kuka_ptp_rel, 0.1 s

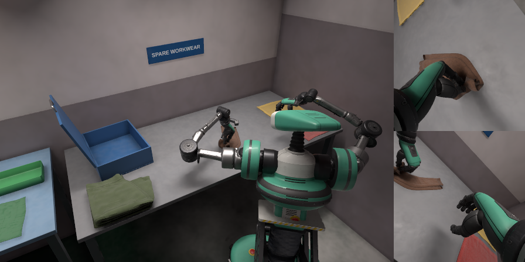R joints 123 35 -73 102 -88 64 -163, 552 37 203, 12 17 -98, 57 79 21, 48, tips 15 15 125, 21 79 126, 4 78 126, -13 79 121, -27 81 109. L joints 113 94 -75 123 99 -90 -7, 416 363 53, -29 26 -92, -74 55 39, 1, tips 16 -36 126, 21 -51 126, 5 -52 126, -13 -47 121, -28 -49 109. Torso joints 90. Base. Camera -898 207 1003, 81 21 -55, 22 -97 -4

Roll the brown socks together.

R: GRIP(47.9)
L: PTP_REL {A1 -0.14, A2 -1.72, A3 0.08, A4 -0.67, A5 -0.85, A6 -1.40, A7 0.84}
L: GRIP(0.0)
